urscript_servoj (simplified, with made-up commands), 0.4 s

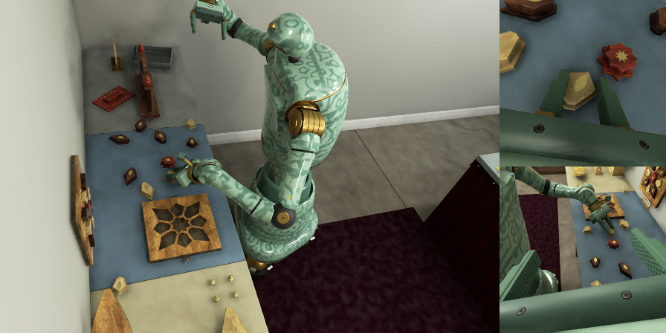R joints 66 62 -10 116 -75 100 -74, 397 -228 387, 0 92 -40, 97 10 23, 110. L joints 24 42 -24 118 -147 61 -21, 544 171 31, 61 -52 -60, -65 -76 0, 34. Torso joints 243. Base. Camera 550 1148 1161, -20 -65 -73, -98 14 14
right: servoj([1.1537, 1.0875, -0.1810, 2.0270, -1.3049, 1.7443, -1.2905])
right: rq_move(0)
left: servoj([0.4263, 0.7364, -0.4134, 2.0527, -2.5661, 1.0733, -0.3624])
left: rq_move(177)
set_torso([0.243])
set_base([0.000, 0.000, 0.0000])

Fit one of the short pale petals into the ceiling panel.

right: servoj([1.1584, 1.0869, -0.1817, 2.0268, -1.3050, 1.7453, -1.2881])
left: servoj([0.4519, 0.8623, -0.3272, 2.0762, -2.3354, 1.1096, -0.4850])
left: rq_move(199)
